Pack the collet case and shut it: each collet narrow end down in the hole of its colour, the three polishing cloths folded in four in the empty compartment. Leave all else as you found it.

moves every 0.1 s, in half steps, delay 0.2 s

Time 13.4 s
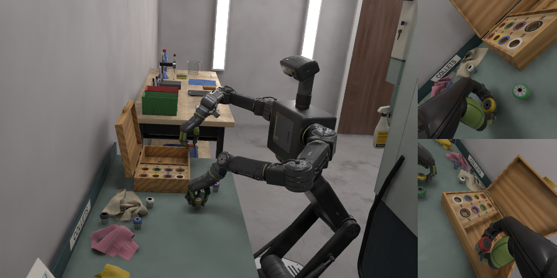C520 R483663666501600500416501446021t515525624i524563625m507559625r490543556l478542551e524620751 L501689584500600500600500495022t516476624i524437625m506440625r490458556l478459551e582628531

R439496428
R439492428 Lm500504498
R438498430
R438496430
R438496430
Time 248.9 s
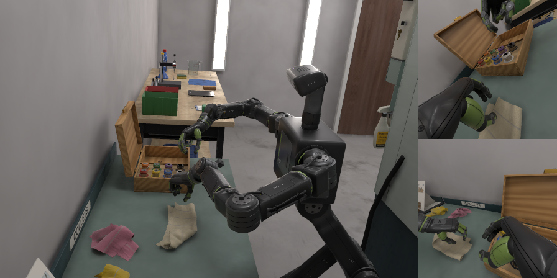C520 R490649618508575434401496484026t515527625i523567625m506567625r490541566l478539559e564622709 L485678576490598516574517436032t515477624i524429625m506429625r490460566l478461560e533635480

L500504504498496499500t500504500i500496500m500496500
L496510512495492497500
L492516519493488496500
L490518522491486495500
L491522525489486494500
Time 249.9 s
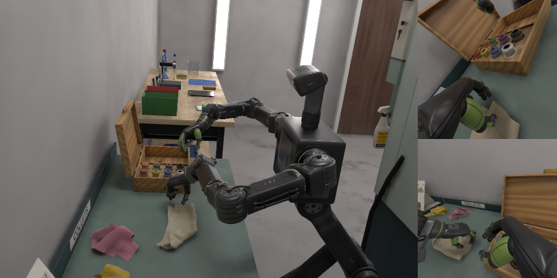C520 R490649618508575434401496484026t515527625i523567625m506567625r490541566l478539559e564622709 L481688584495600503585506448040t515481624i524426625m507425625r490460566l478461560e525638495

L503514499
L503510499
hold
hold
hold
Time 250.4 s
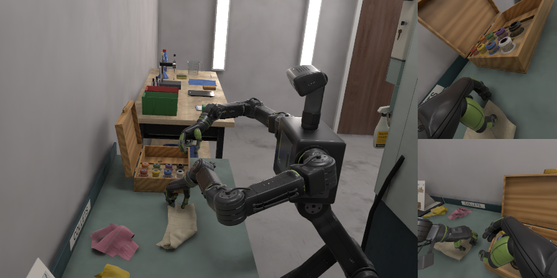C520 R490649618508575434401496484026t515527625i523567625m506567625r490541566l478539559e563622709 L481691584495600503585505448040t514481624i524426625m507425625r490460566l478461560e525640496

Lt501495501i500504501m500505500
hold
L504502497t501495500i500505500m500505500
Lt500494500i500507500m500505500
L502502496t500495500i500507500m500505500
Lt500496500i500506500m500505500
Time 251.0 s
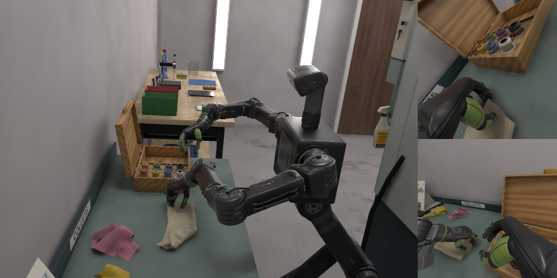C520 R490649618508575434401496484026t515527625i523567625m506567625r490541566l478539559e563622709 L481691584496600503585505448031t515476625i524430626m506431625r490460566l478461560e525640496

Lt501495500i500507500m500506500
Lt501495500i500506500m500505500
Lt501495500i500506500m500506500
Lt500495500i500507500m500506500
Lt500495500i500507500m500506500
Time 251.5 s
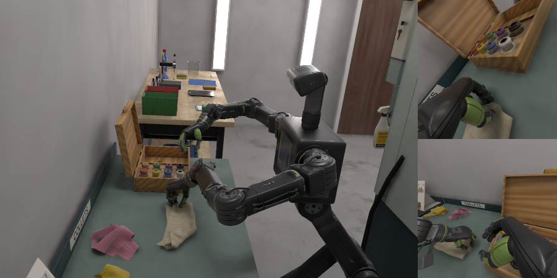C520 R490649618508575434401496484026t515527625i523567625m506567625r490541566l478539559e563622709 L481691584496600503585505448013t515468625i524442626m506440626r490460566l478461560e525640495

Lt500495500i499507499m500506500
Lt500495500i499508499m500506500
Lt500495500m500506500
Lt500494500m500507499
Lt500492499
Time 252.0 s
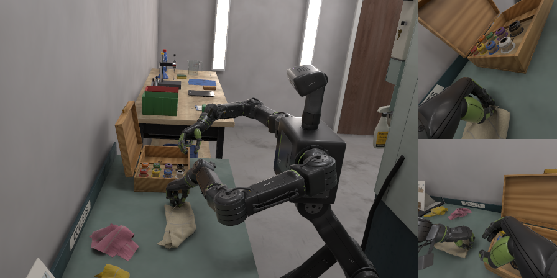C520 R490649618508575434401496484026t515527625i523567625m506567625r490541566l478539559e563622709 L481691584495600503585505448000t515463625i524451625m507448627r490460566l478461560e525640495

Lt501485495i498506498m499509496r500500499l501500499
Lt503473488i496511495m498514492r500500497l501500497
Lt504464481i494515492m497519488
L504500497t505466483r500500497l501500497
L505500496r500500497l501500498
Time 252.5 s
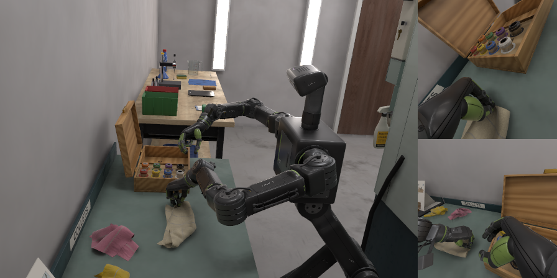C520 R490649618508575434401496484026t515527625i523567625m506567625r490541566l478539559e563622709 L481692584495600503585505448000t513458624i522455624m505451626r490460563l479461557e526640495

L506500497i495512494l500500498
L506498497r500500497l500500498
L505498496l500500498
L505498496r500499497l500499498
Ll500499498
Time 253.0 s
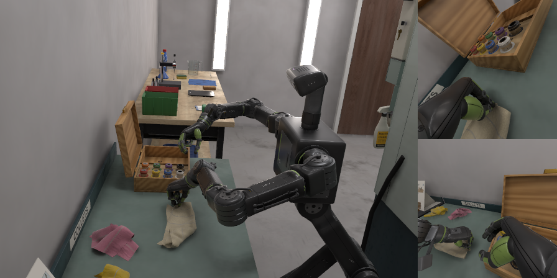C520 R490649618508575434401496484026t515527625i523567625m506567625r490541566l478539559e563622709 L482692584495600503585505448000t514457624i523455624m506451626r490460560l479461554e526640495

L506498497
Lr499499498l500499499
L505500496l500499499
L504500497r500499499
L505498498r500498499l500499499
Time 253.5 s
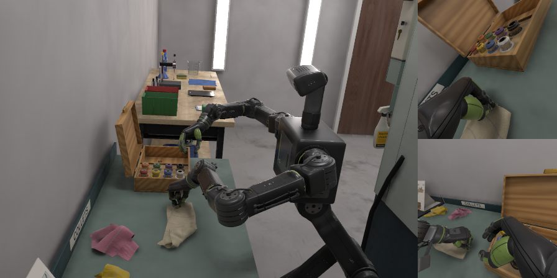C520 R490649618508575434401496484026t515527625i523567625m506567625r490541566l478539559e563622709 L483692583495600503585505448000t514457624i523455624m506451626r490459557l478459552e526640494

hold
hold
hold
L501494498
L501490498
L501488498
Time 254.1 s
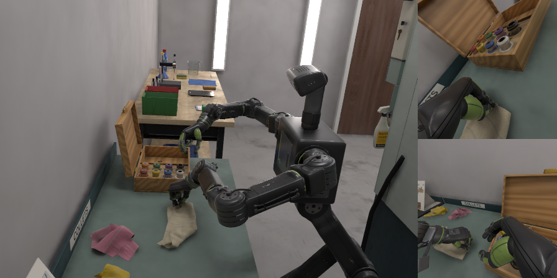C520 R490649618508575434401496484026t515527625i523567625m506567625r490541566l478539559e563622709 L483691583496600503585505448000t514457624i523455624m506451626r490457556l478458551e526640494

L501486498
L501486498
L501490498
L503494499
hold
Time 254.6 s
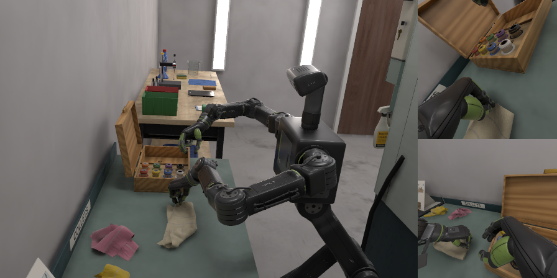C520 R490649618508575434401496484026t515527625i523567625m506567625r490541566l478539559e563622709 L483689583496600503585505448000t514457624i523455624m506451626r490457556l478458551e526638494

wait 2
L502490496501500503500
L501484494503500504500
L501478494503500504500
L500474491503500506500
L500472491503500506500
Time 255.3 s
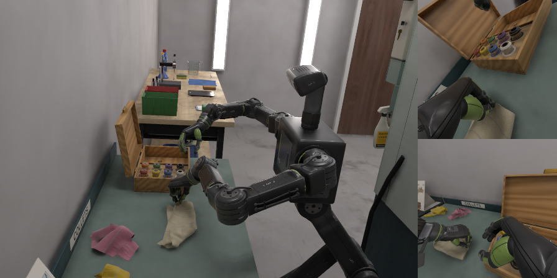C520 R490649618508575434401496484026t515527625i523567625m506567625r490541566l478539559e564622709 L483687583494600504585507448000t514457624i523455624m506451626r490457556l478458551e526637493

L502474492503500506500
L501478494504500505500
L501482494503500504500
L502488496
hold
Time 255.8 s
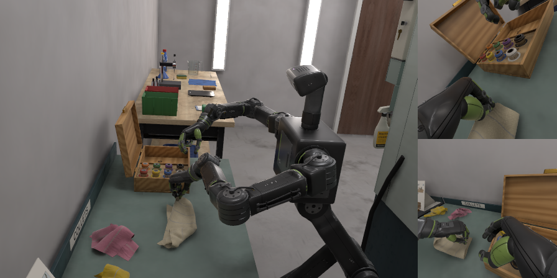C520 R490649618508575434401496484026t515527625i523567625m506567625r490541566l478539559e564622709 L483680581489599507585513449000t514457624i523455624m506451626r490457556l478458551e527635490

hold
hold
L502486492501500503500
L502474488503500504500
L502462483504500505500
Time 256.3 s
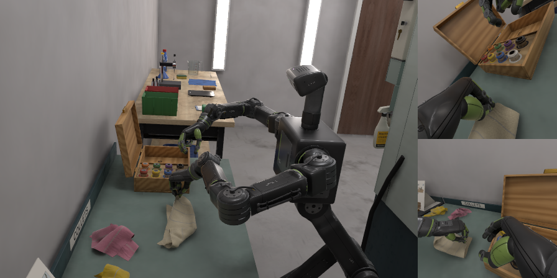C520 R490649618508575434401496484026t515527625i523567625m506567625r490541566l478539559e564622709 L482679581488599507585514449000t514457624i523455624m506451626r490457556l478458551e527635489

L502456480503498506500
L502446476503498506500
L501438473505498507500
L500430470504498509500
L499422468504498509500
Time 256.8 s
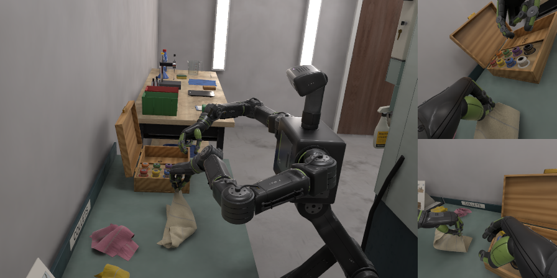C520 R490649618508575434401496484026t515527625i523567625m506567625r490541566l478539559e564622709 L482666576482598511584521451000t514457624i523455624m506451626r490457556l478458551e530629483

L499418468507498508500
L500420470509496509500
L498418474509496509500
L497418476507498508500
L497418476507498508500
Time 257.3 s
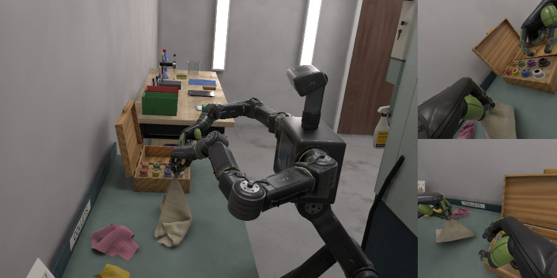C520 R490649618508575434401496484026t515527625i523567625m506567625r490541566l478539559e564622709 L481644568473595517583531455000t514457624i523455624m506451626r490457556l478458551e535621476

L495416475510496507500
L495416477510496507500
L496418478509498509500
L498420478509498509500
L498424478508498507500
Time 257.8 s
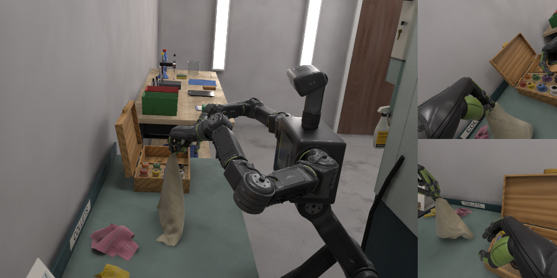C520 R490649618508575434401496484026t515527625i523567625m506567625r490541566l478539559e564622709 L479622562466591523582541460000t514457624i523455624m506451626r490457556l478458551e538613472

L497430480506498506500
L498440483506498506500
L499450486506498506500
L499458488504498505500
L500466491504498505500
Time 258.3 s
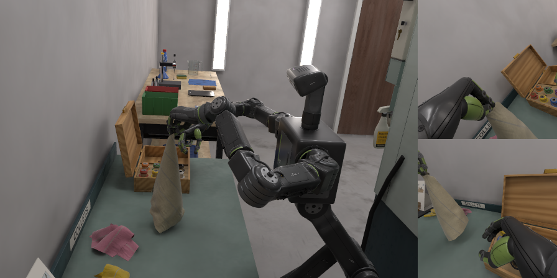C520 R490649618508575434401496484026t515527625i523567625m506567625r490541566l478539559e564622709 L477605558460588528580548464000t514457624i523455624m506451626r490457556l478458551e540608471

L501476494
hold
L503494499
hold
hold
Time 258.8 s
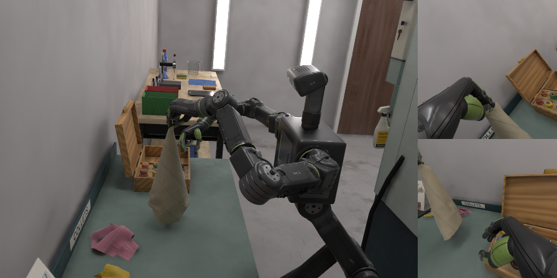C520 R490649618508575434401496484026t515527625i523567625m506567625r490541566l478539559e564622709 L476600557459586529580550466000t514457624i523455624m506451626r490457556l478458551e541606471

hold
hold
hold
hold
hold
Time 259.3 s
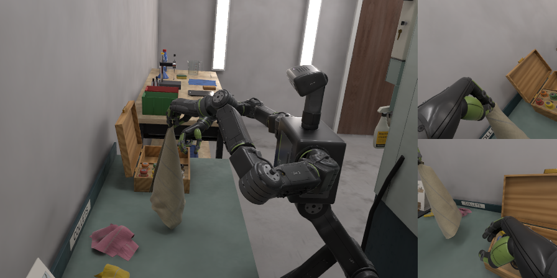C520 R490649618508575434401496484026t515527625i523567625m506567625r490541566l478539559e564622709 L476599557459586529580550466000t514457624i523455624m506451626r490457556l478458551e541606471

hold
hold
hold
hold
hold
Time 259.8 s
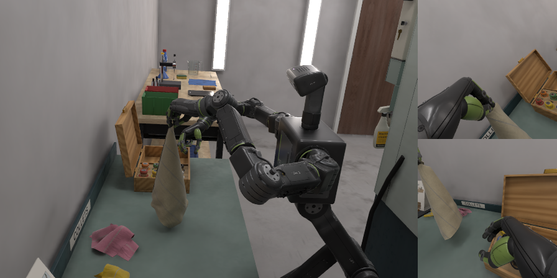C520 R490649618508575434401496484026t515527625i523567625m506567625r490541566l478539559e564622709 L476600557459586529580550466000t514457624i523455624m506451626r490457556l478458551e541606471

hold
hold
hold
hold
hold
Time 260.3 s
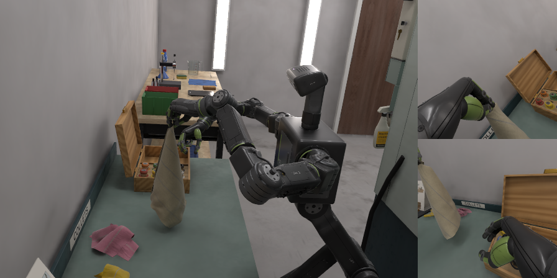C520 R490649618508575434401496484026t515527625i523567625m506567625r490541566l478539559e564622709 L476600557459586529580550466000t514457624i523455624m506451626r490457556l478458551e541606471

hold
hold
hold
hold
hold
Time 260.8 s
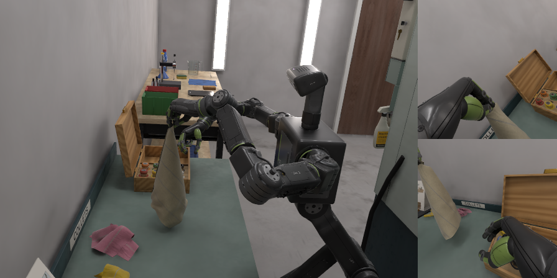C520 R490649618508575434401496484026t515527625i523567625m506567625r490541566l478539559e564622709 L476600557459586529580550466000t514457624i523455624m506451626r490457556l478458551e541606471

hold
hold
hold
hold
hold
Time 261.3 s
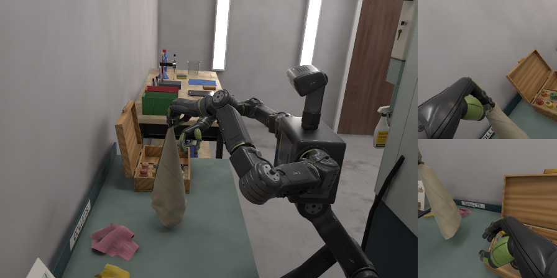C520 R490649618508575434401496484026t515527625i523567625m506567625r490541566l478539559e564622709 L476600557459586529580550466000t514457624i523455624m506451626r490457556l478458551e541606471

hold
hold
hold
hold
hold
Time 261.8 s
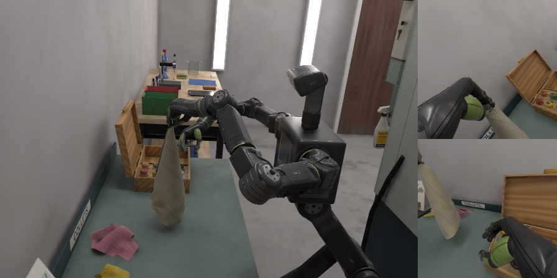C520 R490649618508575434401496484026t515527625i523567625m506567625r490541566l478539559e564622709 L476600557459586529580550466000t514457624i523455624m506451626r490457556l478458551e541606471

hold
hold
hold
hold
hold
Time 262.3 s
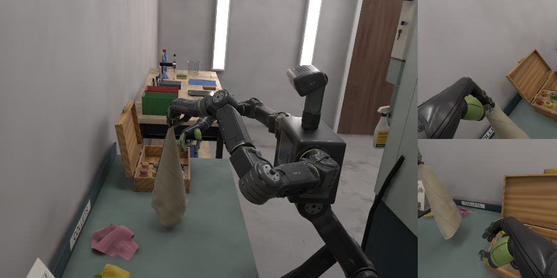C520 R490649618508575434401496484026t515527625i523567625m506567625r490541566l478539559e564622709 L476600557459586529580550466000t514457624i523455624m506451626r490457556l478458551e541606471

hold
hold
hold
hold
hold
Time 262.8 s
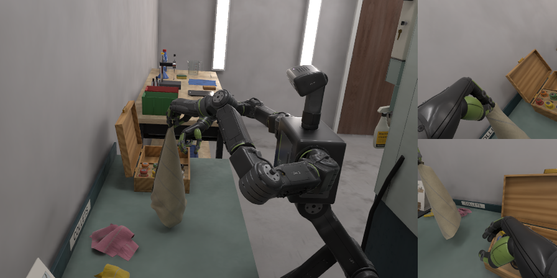C520 R490649618508575434401496484026t515527625i523567625m506567625r490541566l478539559e564622709 L476600557459586529580550466000t514457624i523455624m506451626r490457556l478458551e541606471

hold
hold
L504498509
L509498521
R502498501 L512496532
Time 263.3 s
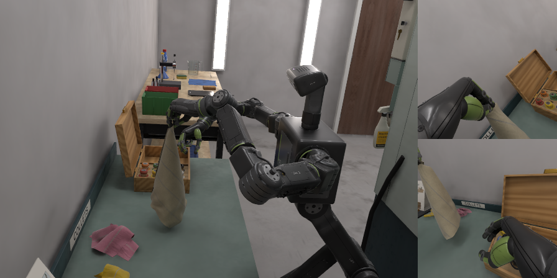C520 R490649618508575434401496484026t515527625i523567625m506567625r490541566l478539559e564622709 L477600558459586529580550466000t514457624i523455624m506451626r490457556l478458551e540606471

R501498503 L513496539
R501498503 L515498547e483482527
R503498504 L517498552
L519496553
R502496501 L519496553
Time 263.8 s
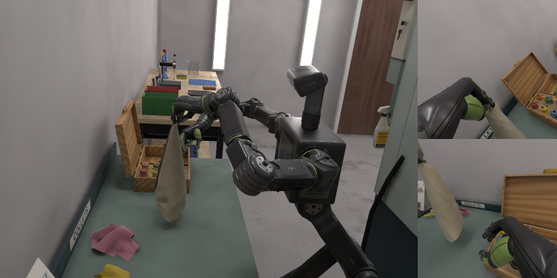C520 R490649619508575434401496484026t515527625i523567625m506567625r490541566l478539559e564623709 L479599568459586529580550466000t514457624i523455624m506451626r490457556l478458551e537603476

R500496500 L518496555
R500498500 L517498552
R502498501 L520506547
R500500500 L521514536
L518526505
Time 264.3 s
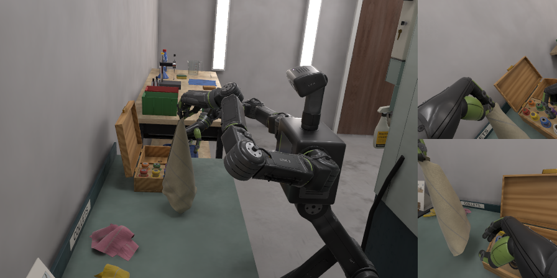C520 R489649620508575434401496484026t515527625i523567625m506567625r490541566l478539559e564623709 L484600584459586529580550466000t514457624i523455624m506451626r490457556l478458551e530598489

R500500496502500501500 L512536474
R498500495 L508540456
R497500494 L507538454
R497502494503500499500 L507538454
R496504491504502500500 L508538456
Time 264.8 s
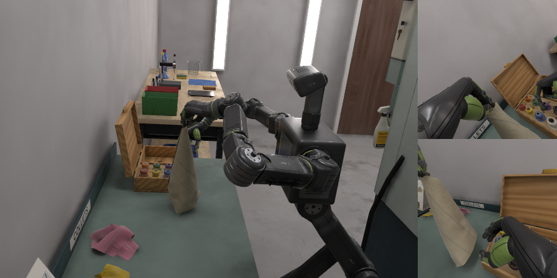C520 R488649619508575434401496484026t515527625i523567625m506567625r490541566l478539559e563623709 L487609579458586529580550466000t514457624i523455624m506451626r490457556l478458551e532604483

R492506485508504502500 L508538456
R490508476510504503500 L506536455498500499500
R489508474510504503500 L504536454499498497500
R489508474510506503500e467494485 L507536454
R489508474510506503500 L509536455
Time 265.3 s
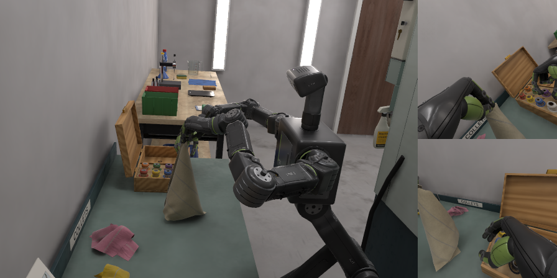C520 R485652615505580440401496486026t515527625i523567625m506567625r490541566l478539559e557624706 L488620567459587528580549466000t514457624i523455624m506451626r490457556l478458551e539612472

R488508475510506503500 L509536455498498499500
R488508475511506501500 L506536455
R488508475512506502500 L505536457498498499500
R488510475512504504500 L506536455
R488510475510504503500 L508538456499498497500
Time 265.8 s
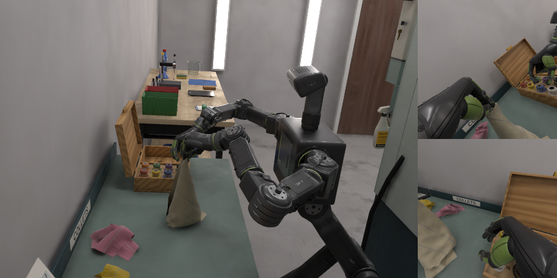C520 R482655609500585448401495491026t515527625i523567625m506567625r490541566l478539559e548623701 L489630555459587527581548467000t514457624i523455624m506451626r490457556l478458551e549619462

R489510474511506501500 L508536456
R490512472511506501500 L508536456499498497500t505470484
R488514471512506502500 L506536455499496497500
R487516470512506502500 L506536455499494497500m498516490
R487516470512506502500 L507536458497496496500
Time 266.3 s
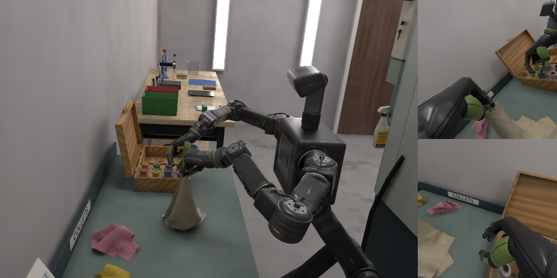C520 R478659602497590457400494495026t515527625i523567625m506567625r490541566l478539559e538623694 L491641543461588526583546469000t514457624i523455624m506452626r490457556l478458551e561624454

R488516468513506500500 L507536458497496496500
R488516471512506499500 L507536458499494497500
R488516471511506501500 L507534458499494497500i495514493
R488516471511506501500 L508532461499496497500
R491514475511506501500 L507530463499496497500
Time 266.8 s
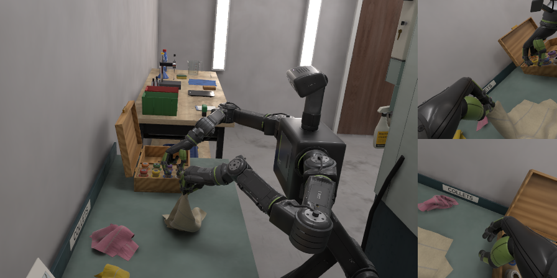C520 R474664594494594467400494500026t515527625i523567625m506567625r490541566l478539559e528623683 L492652531462590523586543472000t515457624i523454624m507451626r490457556l478458551e573626449

R493512480509506500500 L505526469497496496500
R493508483508504502500 L504520475
R496506486506502501500 L503514481498498499500
R498504492504502500500 L502510488
R499502497 L503504495500498500500
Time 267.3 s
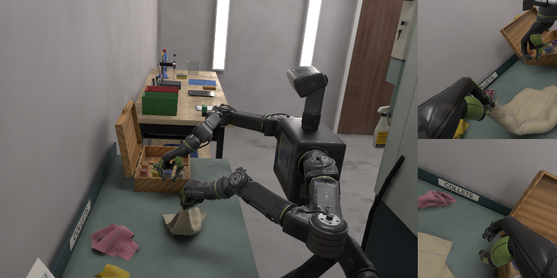C520 R471668588493597476400493504026t515527625i523567625m506567625r490541566l478539559e522623674 L493659523464591521588541474000t515457624i523454624m507451626r490457556l478458551e581626447

hold
hold
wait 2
R501498503
R502498505 L502498505
hold
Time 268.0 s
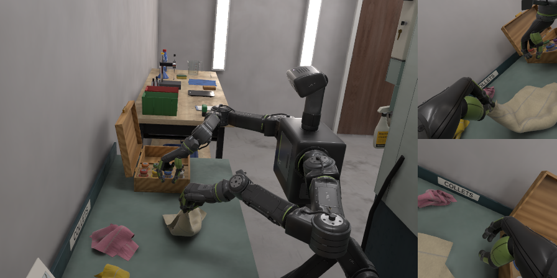C520 R471668587492597477400493504026t515527625i523567625m506567625r490541566l478539559e521623673 L493659522464591521588541475000t515457624i523454624m507451626r490457556l478458551e582626447

hold
hold
R503504490503498499500t500496500i500504500m500504500
R504512480505498498500
R505518473506498497500
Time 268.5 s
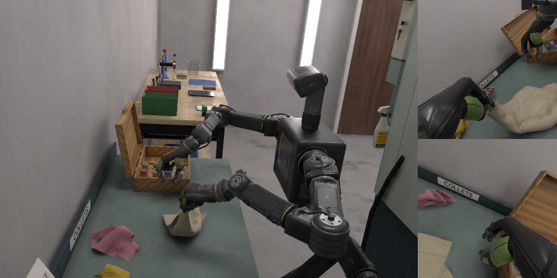C520 R471669587493597477400493504027t515526625i523568625m506568625r490541566l478539559e521623672 L493659523464591521588541475000t515457624i523454624m507451626r490457556l478458551e581626447

R507520470506496497500
R507524465508494498500
R508528461509496496500
R509530457509496496500
R510530456511494497500
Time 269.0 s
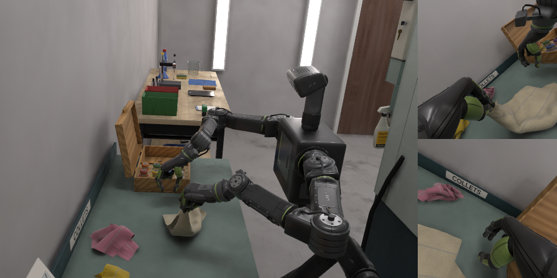C520 R472676578497599484400497500033t515523625i523571625m506571625r490541566l478539559e516625662 L493660522464591521588541475000t515457624i523454624m507451626r490457556l478458551e581626447

R508530456511494497500
R508532456511494497500
R509532462511496497500
R508530468509498496500
R505526478508498498500
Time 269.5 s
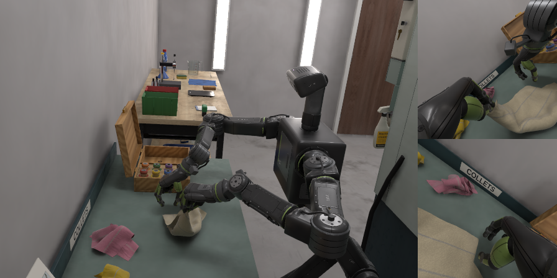C520 R474685566501600495400501495034t515523625i523571625m506571625r490541566l478539559e513628647 L493660522464591521588541475000t515457624i523454624m507451626r490457556l478458551e581626447

R502526488509498500500
R502524496
R503520499
R502512501500500500500
R501506503
